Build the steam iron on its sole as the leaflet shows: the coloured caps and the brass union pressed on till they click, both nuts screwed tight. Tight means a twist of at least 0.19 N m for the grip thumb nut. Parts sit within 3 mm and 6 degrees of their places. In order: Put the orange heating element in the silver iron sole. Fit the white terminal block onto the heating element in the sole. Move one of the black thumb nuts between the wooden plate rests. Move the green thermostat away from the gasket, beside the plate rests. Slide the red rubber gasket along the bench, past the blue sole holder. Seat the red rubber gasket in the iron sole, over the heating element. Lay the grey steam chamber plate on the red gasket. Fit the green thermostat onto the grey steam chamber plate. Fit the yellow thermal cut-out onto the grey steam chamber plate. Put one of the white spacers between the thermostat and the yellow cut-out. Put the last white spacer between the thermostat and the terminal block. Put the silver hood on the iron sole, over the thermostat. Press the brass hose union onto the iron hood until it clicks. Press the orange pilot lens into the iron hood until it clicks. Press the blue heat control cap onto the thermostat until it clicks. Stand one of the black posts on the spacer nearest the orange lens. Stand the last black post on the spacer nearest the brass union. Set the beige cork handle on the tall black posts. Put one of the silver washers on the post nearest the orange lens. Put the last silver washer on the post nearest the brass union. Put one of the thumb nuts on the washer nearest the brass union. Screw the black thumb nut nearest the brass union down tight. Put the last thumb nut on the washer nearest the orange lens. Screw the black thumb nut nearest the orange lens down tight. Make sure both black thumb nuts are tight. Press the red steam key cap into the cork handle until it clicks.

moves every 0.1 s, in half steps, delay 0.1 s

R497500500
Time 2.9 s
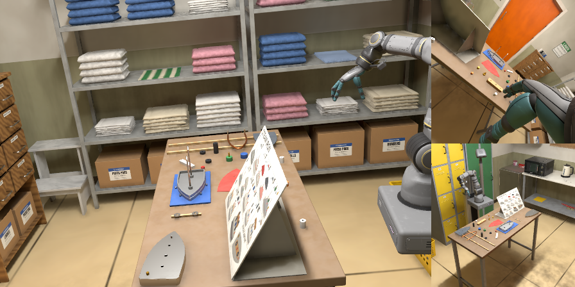C521 R615610631500600500401500514081t513490603i518589604m503590605e667571557

R497494500
R497482500e500482500
R499464502e500464500
R499446502e500448500
R499434502e497442500
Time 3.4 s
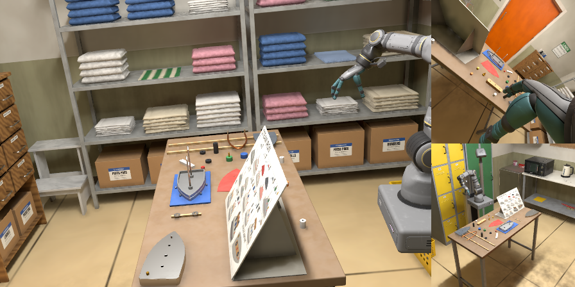C521 R615607631500600500401500514081t513490603i518589604m503590605e667569557

R497434500e497442500
R497436500e497442500
R497442500e500444500
R499446502e500444500
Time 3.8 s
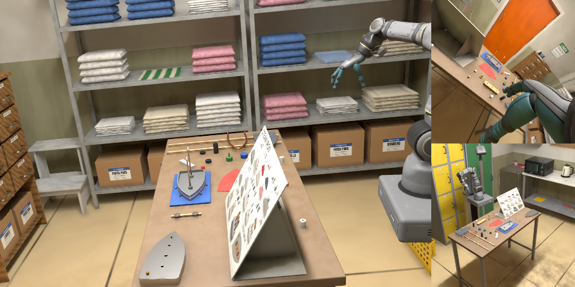C521 R615597631500600500401500514081t513490603i518589604m503590605e666559557

R500460500e503446500
R500476500e503464500
hold
R497496500
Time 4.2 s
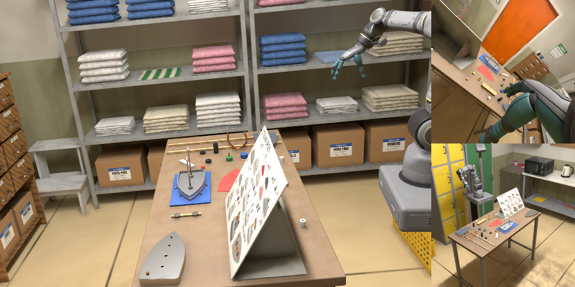C521 R615590631500600500401500514081t513490603i518589604m503590605e666551557

hold
hold
hold
hold
B500496501
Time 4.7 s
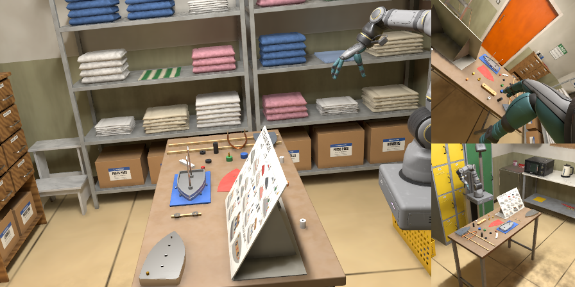C521 R615589631500600500401500514081t513490603i518589604m503590605e667550557

B500489503
B501482505
B501476507
B501470509
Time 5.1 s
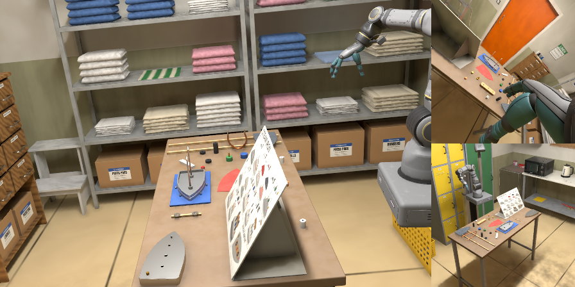C521 R614589635500600500401500513081t513490603i518589604m503590605e667550561

B501464510
B502458512
B502452513
B502447515
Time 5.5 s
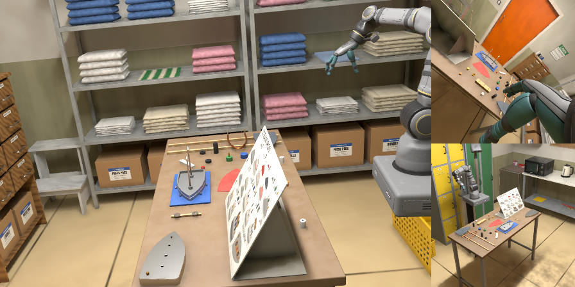C521 R613589650500600500400500510081t513490603i518589604m503590605e668550576

B502442516
B503438517
B503435518
B503432519
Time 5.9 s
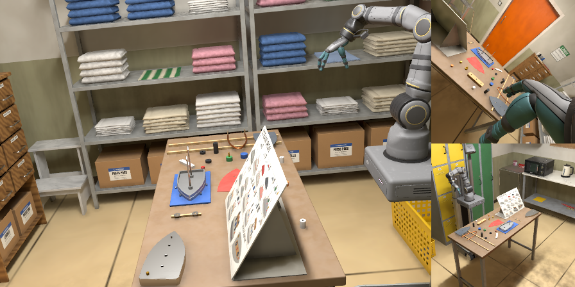C521 R611589672500600500400500505081t513490603i518589604m503590605e669550600

B503429520
B504427521
B504426521
B504426521
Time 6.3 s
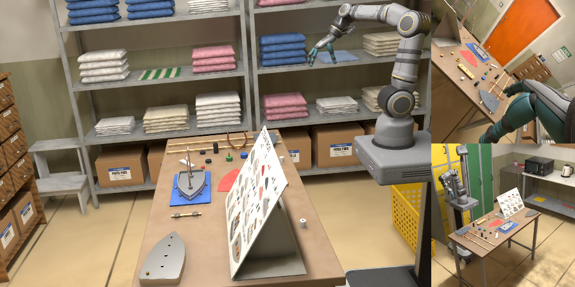C521 R606589699500600500400500499081t513490603i518589604m503590605e668550630

B503426521
B503426521
B503427521
B504428520
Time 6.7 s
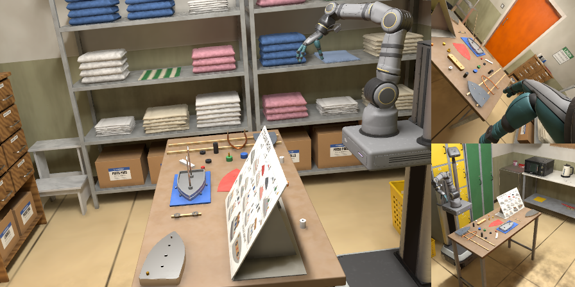C521 R600589723500600500400500494081t513490603i518589604m503590605e666550661

B503431519
B503434518
B503438518
B503442517
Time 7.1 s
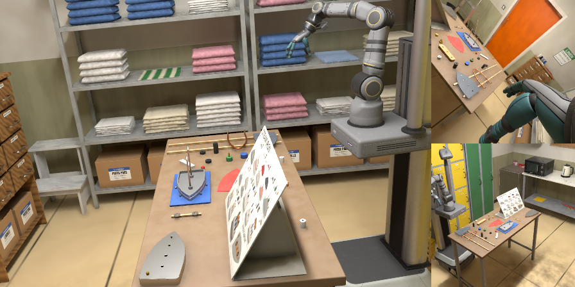C521 R592589752500600500401500487081t513490603i518589604m503590605e662550691

B502446515
B502451513
B502457512
B501463511
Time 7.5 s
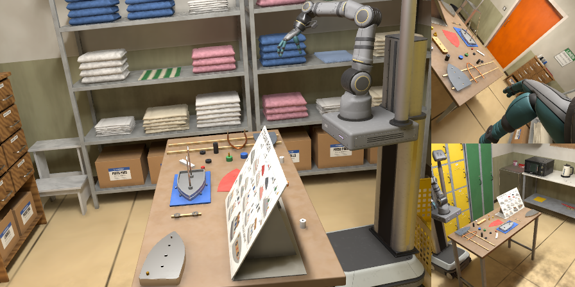C521 R585589771500600500401500483081t513490603i518589604m503590605e658550714

B501469509
B501475507
B501481505
B500488503
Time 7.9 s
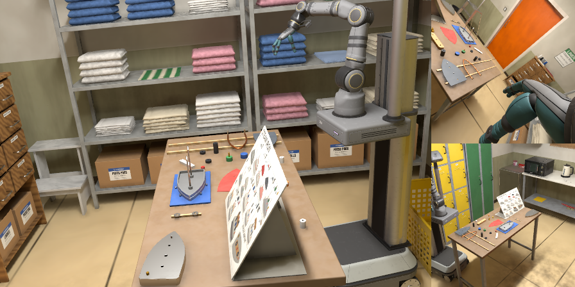C521 R581589780500600500402500481081t513490603i518589604m503590605e654550727

B500495502
B500496504
B500490510
B499481518
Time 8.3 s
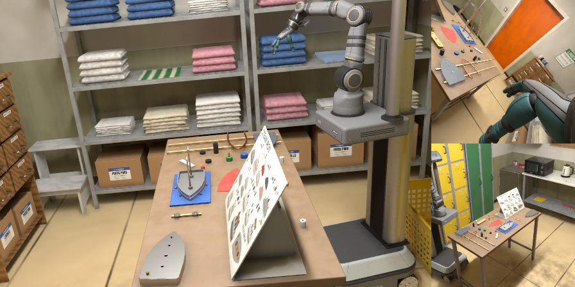C521 R579589782500600500402500479081t513490603i518589604m503590605e654550731

B499472525
B500464532
B500457540
B500451546
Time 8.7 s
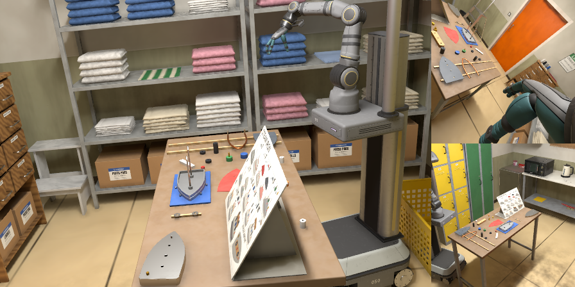C521 R574589788500600500404500473081t513490603i518589604m503590605e651550741

B500445552
B500440556
B501435560
B501432564
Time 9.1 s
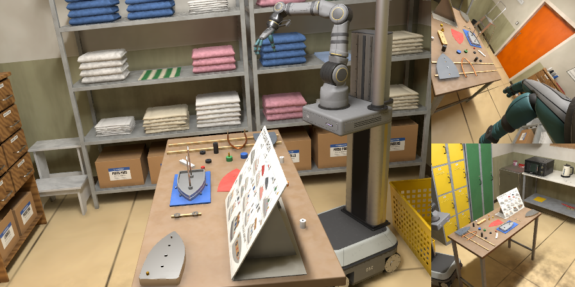C521 R558589798500600500410500457081t513490603i518589604m503590605e643550763

B501429566
B501428567
B502427568
B502428568
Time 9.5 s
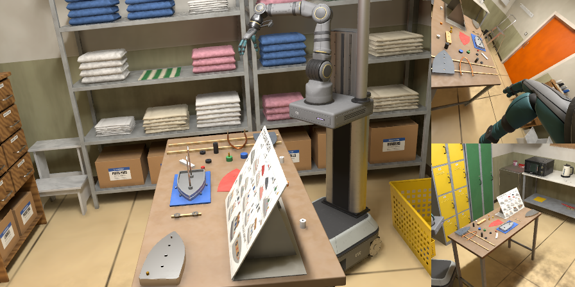C521 R537589807500600500420500440081t513490603i518589604m503590605e628550788

B501430566
B500433563
B500436559
B501440555
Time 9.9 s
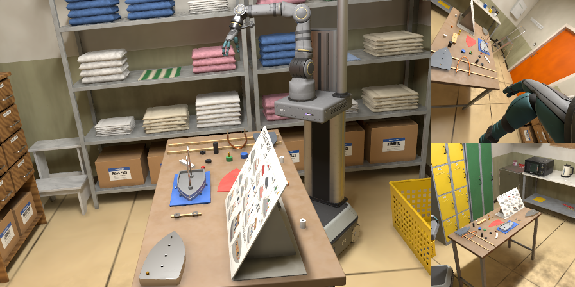C521 R518589811500600500431500427081t513490603i518589604m503590605e608550811

B501446551
B500452545
B499459538
B499466531
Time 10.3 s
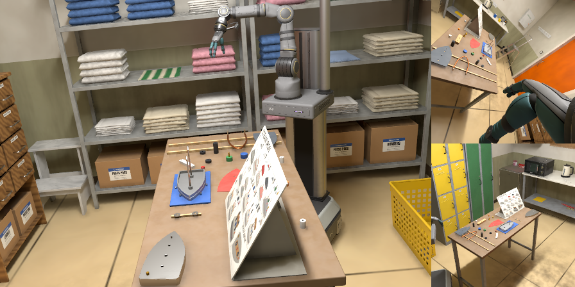C521 R499589812500600500444500417081t513490603i518589604m503590605e590550825

B500474524
B500483517
B500492509
B500497503
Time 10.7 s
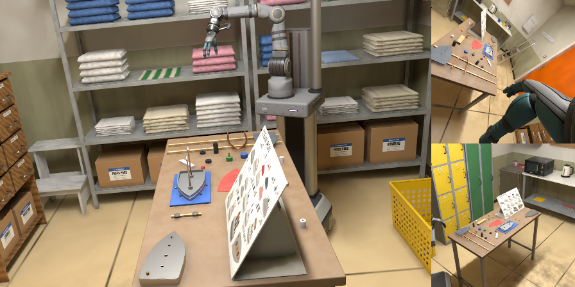C521 R491590811500600500450500413081t513490603i518589604m503590605e580550832

B500496502
B501492504
B502488506
B503484508
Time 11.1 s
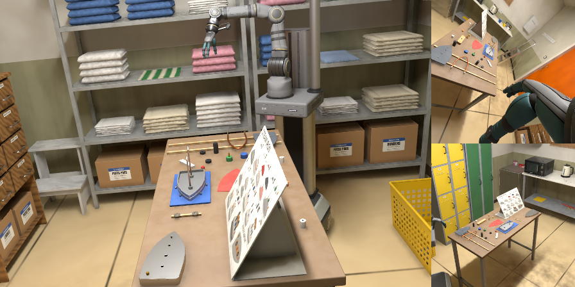C521 R490589811500600500451500413081t513490603i518589604m503590605e578550833

B504481510
B504477513
B505473515
B506469517
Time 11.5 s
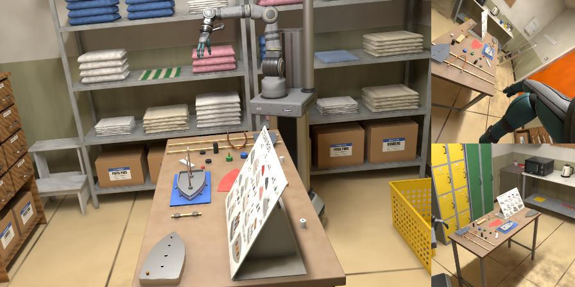C521 R482589811500600500454500411081t513490603i518589604m503590605e570550835

B506465519
B507461522
B508458523
B509455525
